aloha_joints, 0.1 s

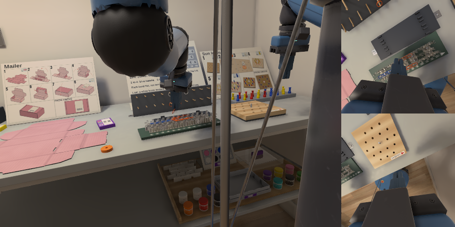R joints -5 -2 119 -1 -109 5, 435 -187 163, 14 0 -99, 0 -100 0, 2. L joints -10 -13 112 -6 -78 -15, 435 180 86, 38 5 -92, -37 -91 -20, 1. Torso joints 755. Base. Camera -223 173 250, 96 4 -28, 2 -100 -8
[-0.169, -0.225, 1.961, -0.112, -1.362, -0.254, 0.01, -0.090, -0.036, 2.071, -0.015, -1.896, 0.081, 0.02, 0.755, 0.000, 0.000, 0.000]

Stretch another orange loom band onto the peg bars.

[-0.216, -0.283, 1.982, -0.212, -1.255, 0.087, 0.05, -0.090, -0.035, 2.070, -0.015, -1.895, 0.081, 0.06, 0.755, 0.000, 0.000, 0.000]
